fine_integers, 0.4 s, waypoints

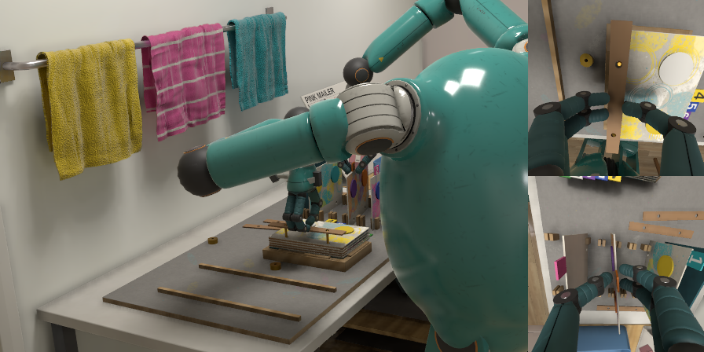R 461 -127 153, 8 5 -100, 86 50 9, 9, tips 0 -13 145, 12 13 147, -12 12 147. L 341 133 89, 0 1 -100, 37 -93 -1, 15, tips 0 16 129, 12 -16 131, -12 -16 130. Base. Camera -927 1153 655, 78 -57 -26, -60 -80 -7
46111,-12698,15319,15399,26868,1229,878,0,-1346,14532,1152,1254,14652,-1152,1229,14665,34121,13282,8877,-30747,-5831,11,1490,0,1605,12931,1152,-1577,13077,-1151,-1612,13033,0,0,0

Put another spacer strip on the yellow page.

46113,-12724,15282,15403,26870,1237,859,0,-1373,14541,1151,1289,14665,-1152,1234,14668,34121,13282,8477,-30757,-5829,0,16,0,1122,12680,1151,-1086,12850,-1151,-1220,12827,-9,-21,-1
